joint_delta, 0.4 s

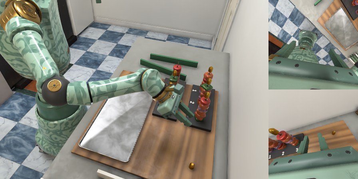R joints 44 60 -37 80 44 -63 -108, 610 -575 965, 66 -42 -62, -55 -84 -1, 31. L joints 132 1 -87 88 164 -115 127, 342 -67 1237, 0 0 -100, 0 -100 0, 110. Torso joints 346. Base. Camera 340 -984 1539, 12 71 -69, 98 -17 0

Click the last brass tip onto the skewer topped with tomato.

R499457488296390676466500 B500500500
